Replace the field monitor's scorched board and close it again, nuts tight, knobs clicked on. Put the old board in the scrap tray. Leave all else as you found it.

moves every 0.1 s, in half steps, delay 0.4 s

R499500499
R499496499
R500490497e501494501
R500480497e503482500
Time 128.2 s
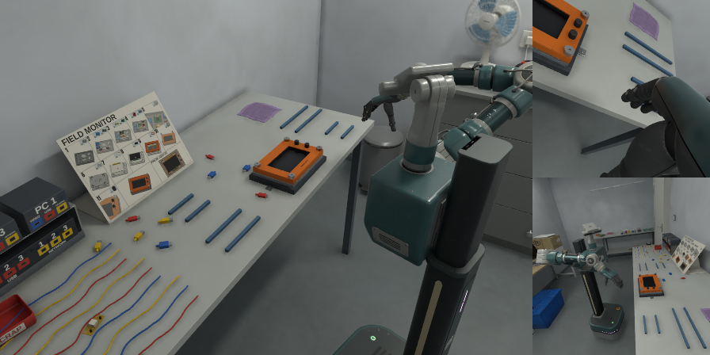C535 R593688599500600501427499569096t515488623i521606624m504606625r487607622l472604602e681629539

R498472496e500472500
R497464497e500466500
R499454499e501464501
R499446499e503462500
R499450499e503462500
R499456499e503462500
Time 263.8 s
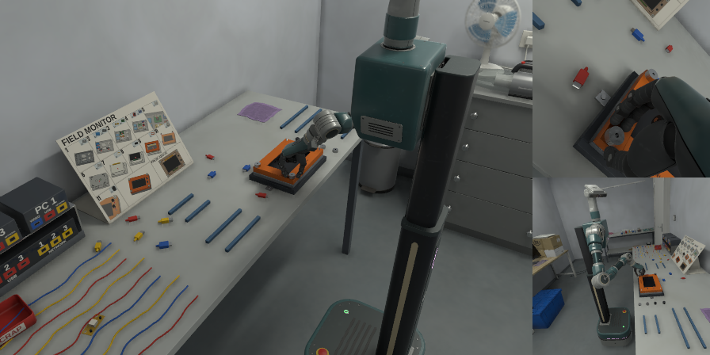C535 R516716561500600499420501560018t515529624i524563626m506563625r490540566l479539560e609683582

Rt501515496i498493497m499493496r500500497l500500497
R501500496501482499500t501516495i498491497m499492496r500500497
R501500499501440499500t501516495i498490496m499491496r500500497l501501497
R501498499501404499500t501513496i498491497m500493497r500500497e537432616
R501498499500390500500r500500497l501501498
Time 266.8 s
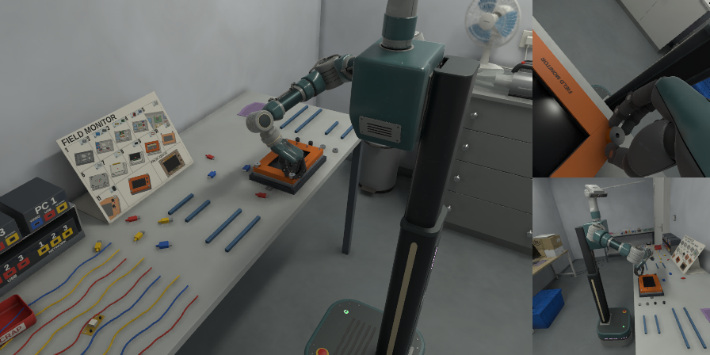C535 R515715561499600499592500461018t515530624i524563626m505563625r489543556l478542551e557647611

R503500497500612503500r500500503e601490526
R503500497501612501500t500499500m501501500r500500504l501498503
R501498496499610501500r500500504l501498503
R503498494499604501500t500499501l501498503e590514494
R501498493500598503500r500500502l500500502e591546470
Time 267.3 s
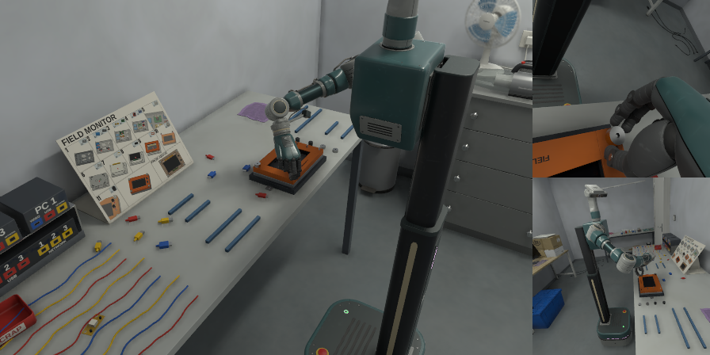C535 R515715561499600500513500401023t515528624i523566626m505566625r490542558l478540553e582648619

R501500493501596501500r500500502e586566452
R501500496501594501500l500500501
R500500494501598501500l501500502e556568434
R498498496501606501500r500499501
R498498496503612500500l500501501
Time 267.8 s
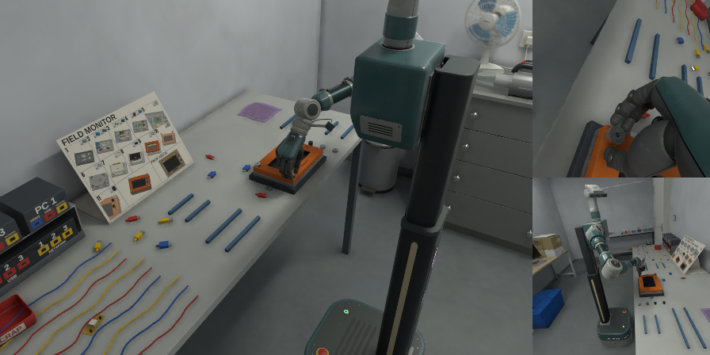C535 R515716561500600500421500439024t515527625i523567626m506567625r490542563l478539557e604655615

R497498497504614501500t500501500i500498500r500499502
R497498497504614501500t500506500i500494500m500495501r500499501e483594366
R500498497503614500500i500494500
R501498496503586500500t500506500i500493500m500495500
R501498496503542500500t501500499m500493499
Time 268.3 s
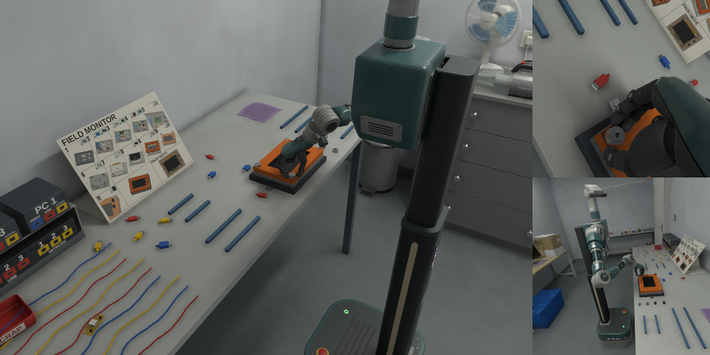C535 R516716561500600500404501529024t515527625i523566626m506567625r490541565l478539559e613676591

Rt501505498i500496498m500496498
Rt502513496i499494497m499494497r500500498l501500498
R501500496t502520494i498492497m499492496r500500497
R500500497501472499500t501517495m500494497r500500497l501500497e511484541
R500500497501428499500t501512497i498493498m500495498r500500497
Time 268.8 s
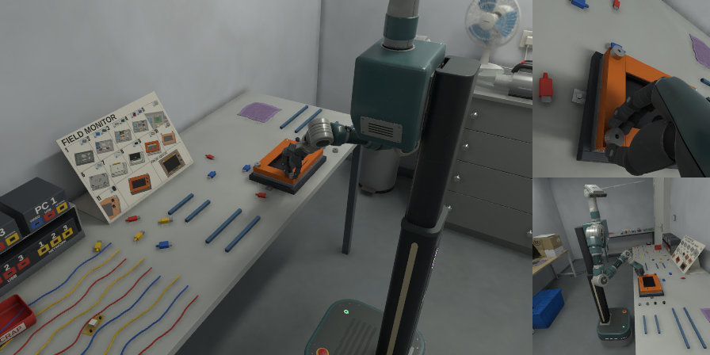C535 R516716561500600500438500578015t515530624i524560626m507561626r490540566l478539559e608688570

R501500499500396500500r500500497l501500498
R501500499499386499500t501514496i499492497m500494498r500500497l500500498
R501500499499386499500t501516495i499491497r500500497l500500498
R501500499500386500500t501517494i498489496m500492497l500501498
R501500499499392501500r500501497l500501498
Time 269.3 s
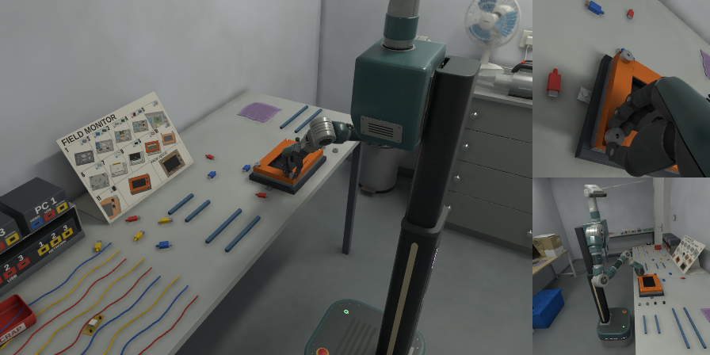C535 R516716561501600501415500553013t515532624i524560626m506560625r490540562l479539556e612680585

R501500499497400500500t501517494l500501498
R501500499499404499500
R501500499500406500500
R500500500500406500500r500501499l500501499
R500500500500398500500
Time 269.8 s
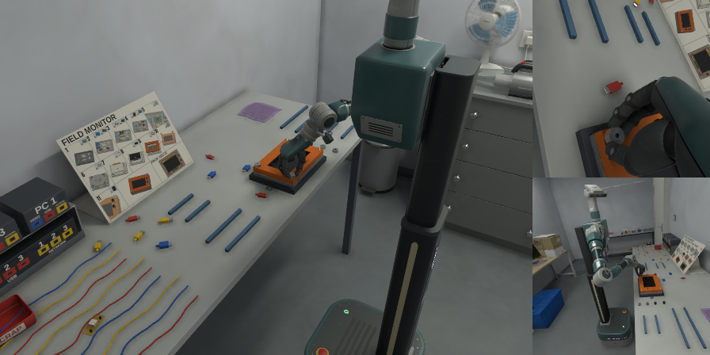C535 R515716561500600501410500457012t515533624i524560626m506561625r490541558l479540553e607658612

R499500499499390499500
R500500497499386499500r499502499
R500500497500386500500
R500500497501386499500e395498478
R500500497501386499500e393484477
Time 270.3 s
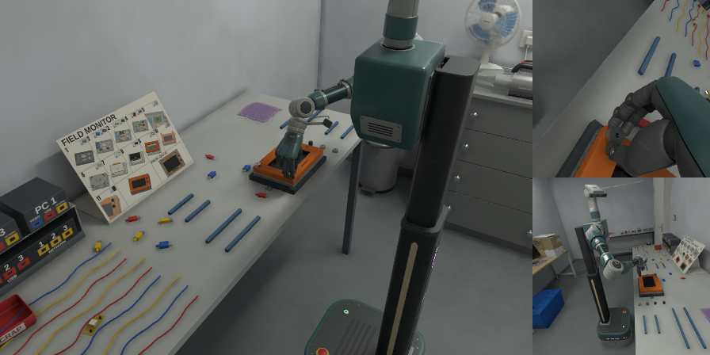C535 R515715561499600501476500403012t515534624i524561626m506561626r490542556l478541551e588653617

R500500497501386499500
R500500497500388500500t500514496i498491497m500493497
R500500497500388500500t500506499i499496499m500497499e418476470
R501500496501394501500t501500500i500501500m500501500e414444480
R500500497503462500500t500499500e452450499
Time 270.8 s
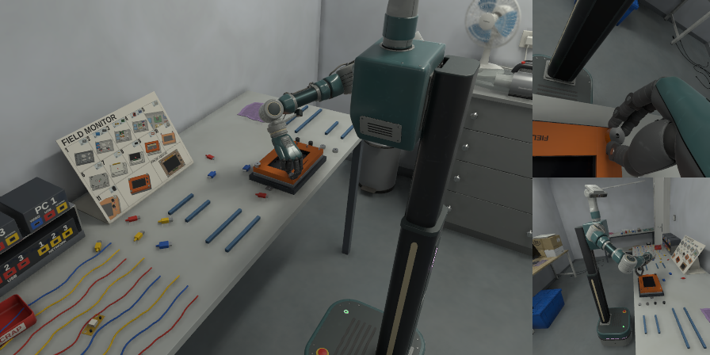C535 R515715561499600499579500438012t515533624i524560625m506561625r489543556l478542551e562651611

R500500500501548499500t500499499i500502500m500502500
R503500500499600499500t500498500i500502500m500502500
R503500500499612501500t500496500i500505500m500504500
R503500497499614501500t500495500m500504500r500499502l500499501
R501500496500614500500t500497500r500498506l501498505
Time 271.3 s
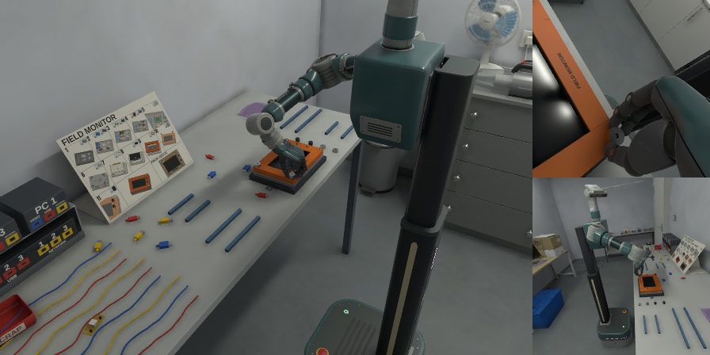C535 R515715561500600500598500481016t515531624i524563626m506563626r489543556l478542551e550643609

R501500496500614500500i499500500m500501500r500499504l501499504
R500498497499614501500r500499506
R501498499500614503500r500499505l501498503e603488525
R503498497500614503500l501498503
R503498494499608501500e591498505
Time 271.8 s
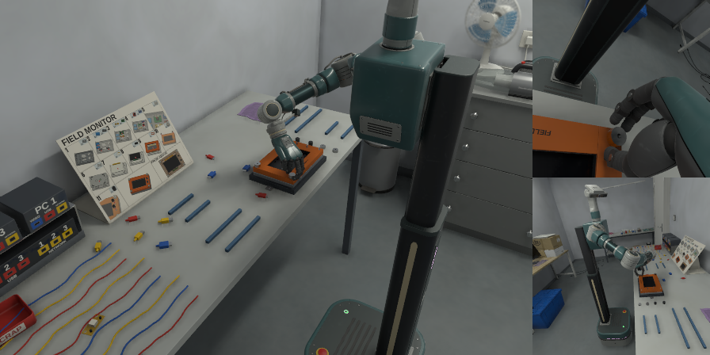C535 R515715561500600500544500410026t515526624i524567626m506567626r490541560l478540554e573647617

R501498493499602501500r500500501l500500501e591530484
R500498492500598503500l500501501e591558461
R500498494500596503500e580566449
R500498497501596501500l500501501
R498498496501602501500
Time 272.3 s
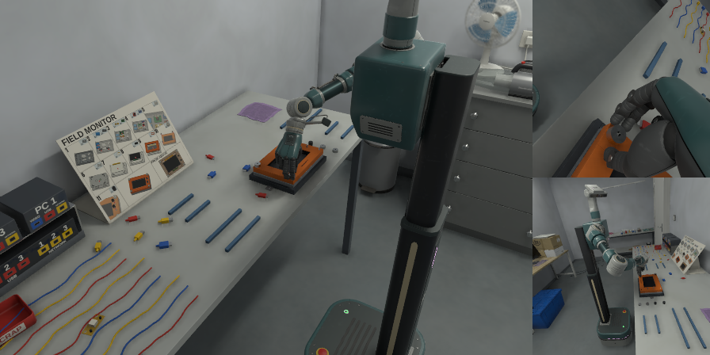C535 R515716562501600501440501420025t515526624i523567626m506567626r490540565l479538558e597648620

R497498494501610501500
R498498496503614503500
R499498499503616503500t500503500i500495500m500496500
R499498499501616501500t500505500i500494500m500494500e475590368
R500498497503604500500i500493499m501494499
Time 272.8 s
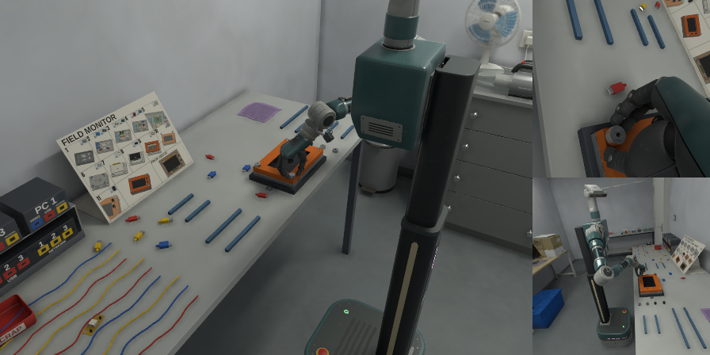C535 R516716561501600500401501488025t515526624i523567626m506567626r490540566l478539559e611667603

R501498496503564500500t500504500i500493499m501494499
R503498497501524499500t501500500i500499500m500499500
Rt501506498i499497499m499496498r500500499l501500499
Rt501513496i499494498m499493497r500500497l501500497
R501500499501490501500t501517494i498490496m500491496
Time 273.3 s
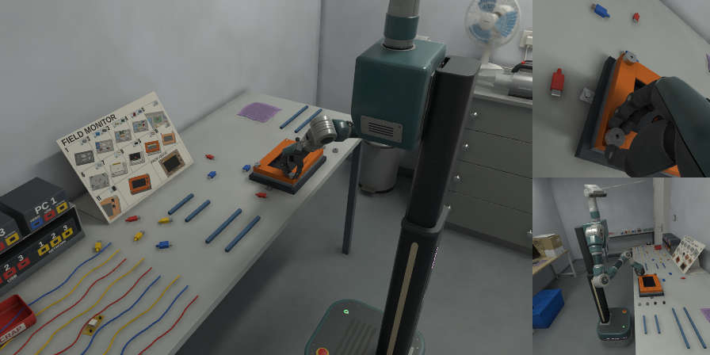C535 R515716561500600500436500577016t515530624i524560626m507562626r490540566l478539559e607687574

R501500499501450501500r500500497l501500497
R501500499501410499500t501516495i498490497r500500497e535438612
R501498499501390499500t501513496i499492497m500493497l501500498
R501498499500388500500t501515495i498491497r500500497l500500498
R503500497497388500500t500516495i498490497m499492497l500500498
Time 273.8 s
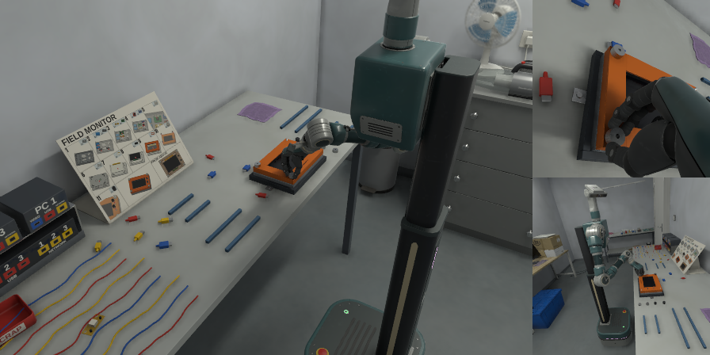C535 R516716561500600501426500568012t515532624i524559625m506561625r490540563l479539556e609685578

R503500497499388499500r500501497l500501498
R501500499500396500500l500501498
R500498500499406501500
R500498500497410500500r500501499l500501499
R500500500500410500500
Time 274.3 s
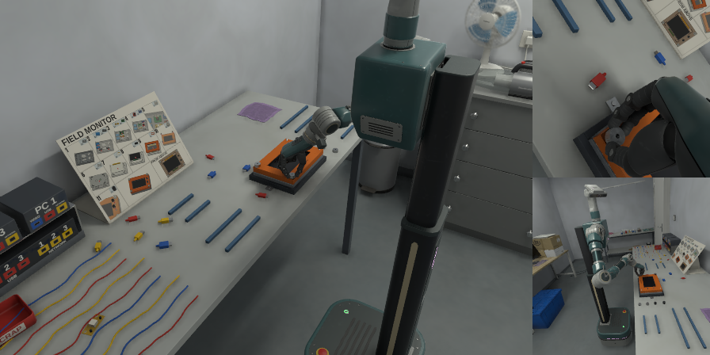C535 R516716561500600501403501474012t515533624i524560626m506561625r490540559l479540553e610662609

R500500500500406500500
R499500499500398500500i498490496r500501499l500501499
R499500499500390500500
R499500499501386499500
R499500499501386499500
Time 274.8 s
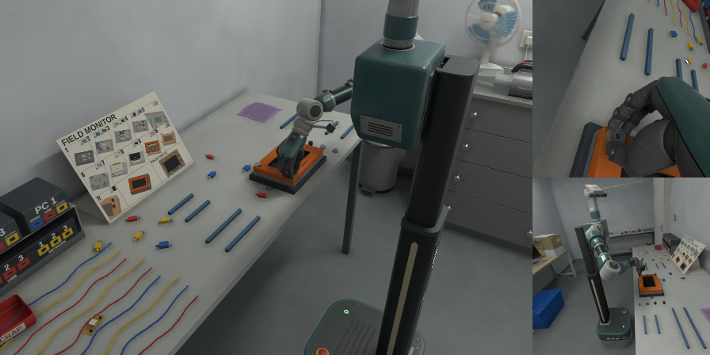C535 R515715561499600501455500411012t515533624i524560626m505561625r490542557l478541551e595650618

R497500497501384499500
R498498496501384499500e393484474
R498498496501386499500
R500500497501386499500t500511497i498493498m500494498
R498498496501384499500t500503499i499498499m500498499e418474468
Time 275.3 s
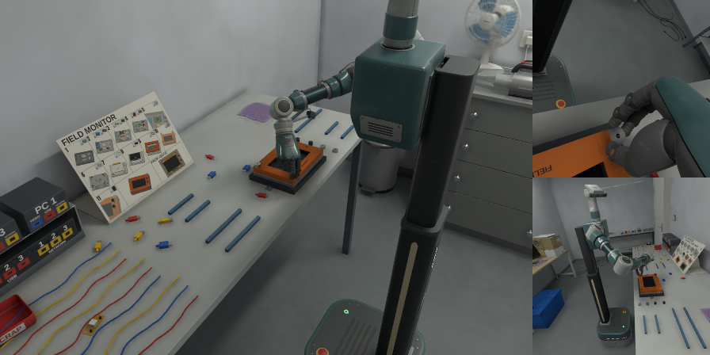C535 R515715561499600499542500409012t515533624i524560625m505561625r490542556l478542551e571652614

R498498496501404499500t500499500i500501500m500501500e420444480
R500500497501486499500t500499500i500501500m500502500e466452504
R500500500501566501500t499499500i500501500m500502500
R503500500500606500500t500498500i500502500m500502500
R501500499500612500500t500496500i500503500m500503500
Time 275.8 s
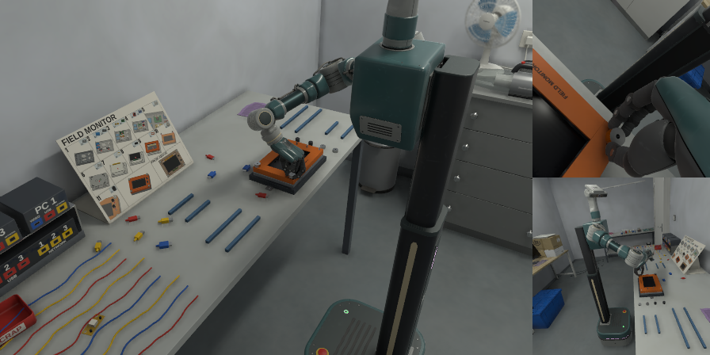C535 R515715560500600499599500489014t516532624i524561625m505561625r490542556l478542551e548644607

R500498497500612500500
R501498496499612501500t500499500
R503500497499614501500i500502500m500501500r500499502l500499501
R503500500500614500500r500497503l501497503e602494529
R501500499500612500500t500499500m501501500r500499506l500499504
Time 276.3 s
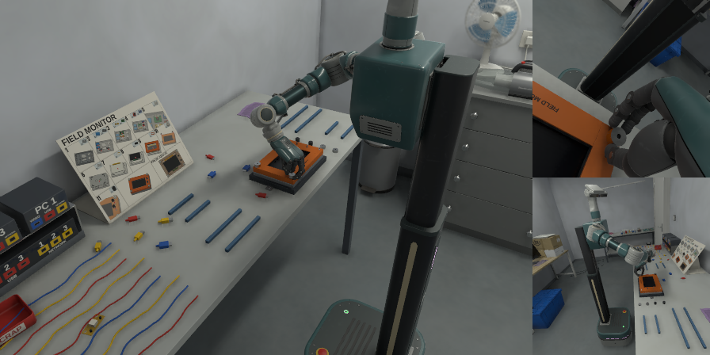C535 R515715561500600500564500423022t515528624i524565626m505566626r490542556l478542551e563645615

R501500496500610503500r500499504l500499503
R501498493500604503500i499500500r500500503l501499506e589506501
R503496491500596503500r500500502e588534481
R501498493501592501500r500500502e585560462
R501500496501592501500r500500502
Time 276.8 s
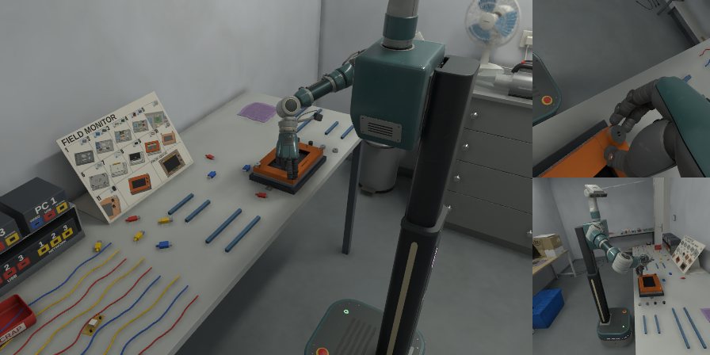C535 R515715562500600500477500403024t515528624i524566626m506567626r490540561l478540554e588644622

R500500494501594501500r500500502e556564448
R498500496501600501500
R498500496501608501500
R497498497503614503500
R497496497504616501500t500503501i500495500m500495500
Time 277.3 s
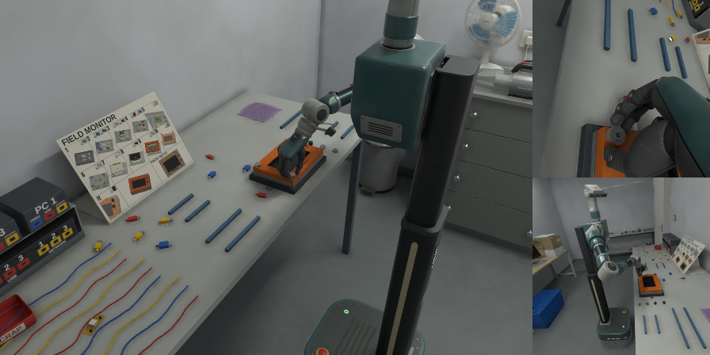C535 R516716561500600500411501455024t515527624i523567626m506567626r490540564l479539559e607657613

R498498496503616500500t500504501i500494500m500494500e469594372
R501498496503600500500t500505500i500494500m500494500
R501498496503560500500t500506500i500494500m500494500
Rt500502499i500498499m500498499
Rt501508497i499496498m500495497l500500499
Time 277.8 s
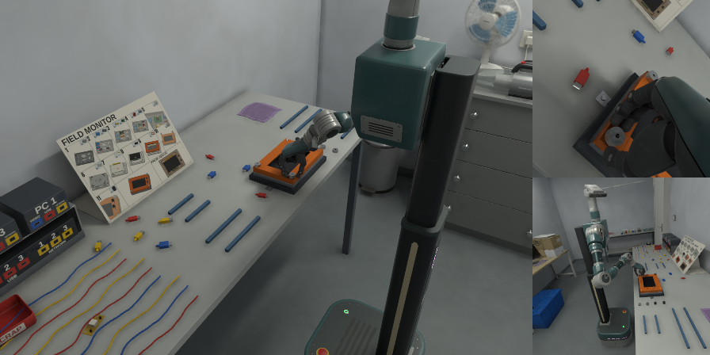C535 R516716561500600500419500559019t515529625i523563626m506563626r490540565l479539559e608681585

R503500497t502515495i499493497m499492496r500500497l500500498
R501500499501486499500t502519494i498490497m499490496l501500497
R501500499500446500500r500500497
R501500499500406500500m500491496r500500497l501501497
R501498499500390500500t501517494e530410629
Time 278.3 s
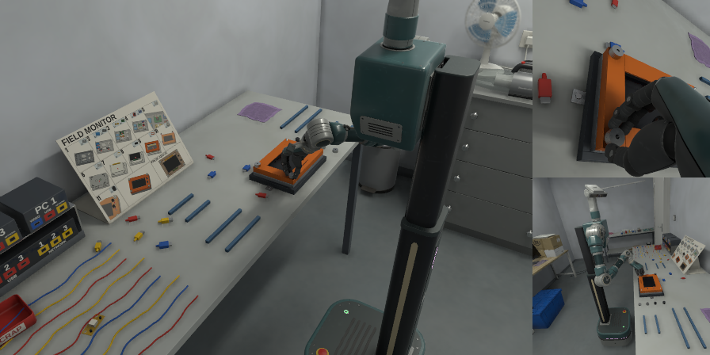C535 R516716561500600500437500578014t515532624i524560625m507562626r490540565l479539559e605686576

R501500499500386500500r500500497l500500498
R501500499500386500500r499500497l500500498
R501500499499390499500
R501500499499398499500
R501498499499406501500i498490496r500501499l500501499
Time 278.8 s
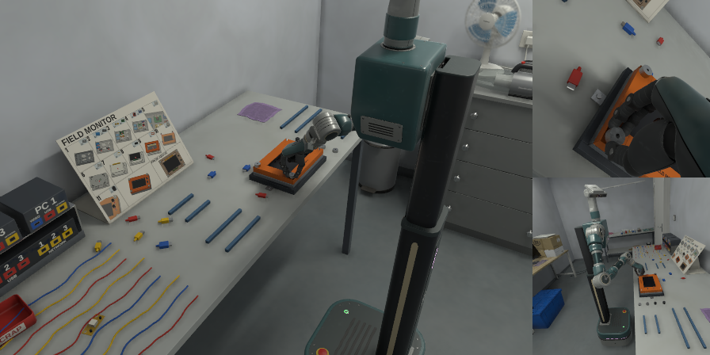C535 R516716561500600501401500512012t516533624i524560626m506561625r491540560l479540554e611669601

R501500499499408501500e442440545
R500500500500408500500e426446535
R500500500501404499500t500516495r500501499l500501499
R500500500500394500500
R499500499499388499500e406502492
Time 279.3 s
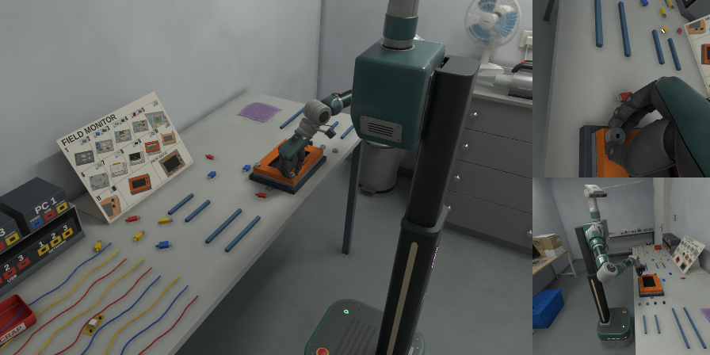C535 R515715561499600501430500429012t516533624i524560625m506561625r490541557l479541552e600650618

R499500499499386499500r500501499
R499498499501384499500
R500498497501384499500
R498500496501386499500e400494464
R498500496501386499500
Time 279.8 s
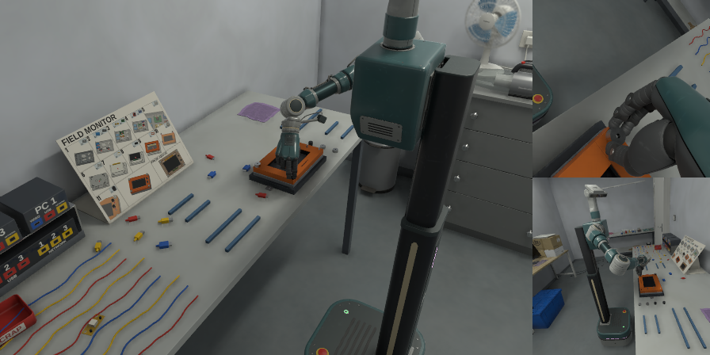C535 R515715561499600500506500400012t515533624i524560625m506561625r490541557l478541551e578646619

R500498497501386501500t500510497i499494498m500495498
R500498497501386501500t500502500i500499500m500499500
R500500497501420499500t500499500i500501500m500501500e438468478
R500500497501506499500t500499500i500502500m500502500
R500500500501578499500t499499500i500502500m500502500e536496526
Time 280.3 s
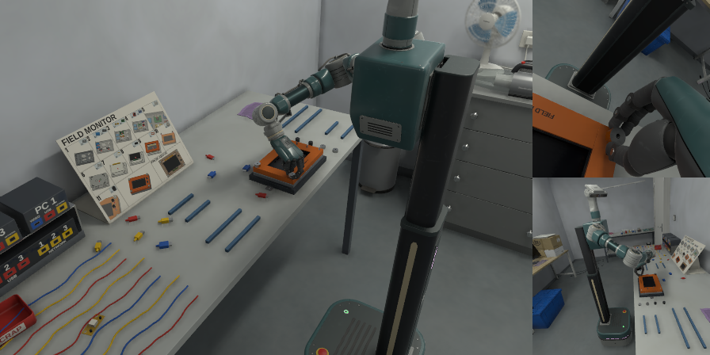C535 R515715561499600499589500455012t515533624i524560625m506561625r490542556l478542551e554645610

R503500500500608500500t500498500i499502500m500502500
R501500499500614500500t500496500i499504500m500504500r500499502l500499501
R501498496500614500500r500499504l501497503
R501498496499612501500i500502500l500498505
R503498497499612501500r500499506l500499503
